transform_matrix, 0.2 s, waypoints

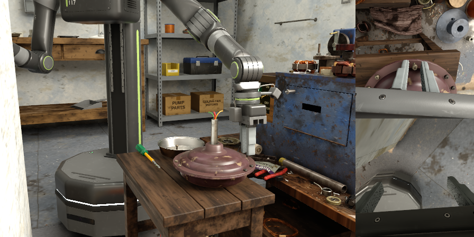R 424 -234 624, 0 0 -100, 0 -100 0, 110. L 399 687 524, 6 7 -100, 78 62 9, 20. Camera 1217 816 778, -91 -36 -21, -37 93 0
right matrix: 1.000 0.000 -0.002 0.424 0.000 -1.000 -0.002 -0.234 -0.002 0.002 -1.000 0.624; gripper: 0.110
left matrix: -0.619 0.783 0.057 0.399 0.785 0.616 0.071 0.687 0.021 0.089 -0.996 0.524; gripper: 0.020

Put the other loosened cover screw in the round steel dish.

right matrix: 1.000 0.000 -0.002 0.424 0.000 -1.000 -0.003 -0.234 -0.002 0.003 -1.000 0.624
left matrix: -0.620 0.783 0.056 0.399 0.785 0.616 0.071 0.686 0.021 0.088 -0.996 0.523; gripper: 0.017
